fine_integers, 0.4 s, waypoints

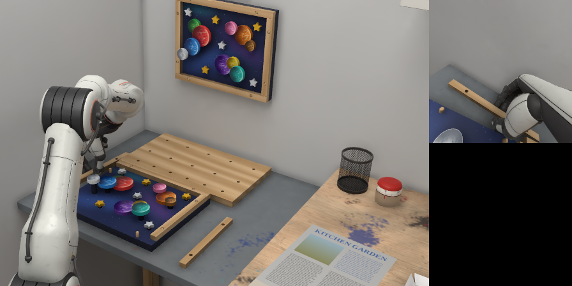R 591 401 21, -1 -1 -100, 8 100 -1, 24, tips 21 43 176, 33 88 178, 9 89 178, -14 57 94, -31 56 84. Base. Camera -470 -688 886, 75 47 -46, 55 -84 3
59136,40113,2105,-1251,-31285,122,2398,2123,4335,17626,3346,8832,17803,904,8894,17753,-1375,5711,9382,-3062,5577,8438,0,0,0

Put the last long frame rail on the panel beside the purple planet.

59149,40100,2068,-1243,-31298,110,1223,2233,5333,17430,3245,8334,17703,904,8394,17653,-1375,5711,8982,-2962,5577,8038,-11,-7,4
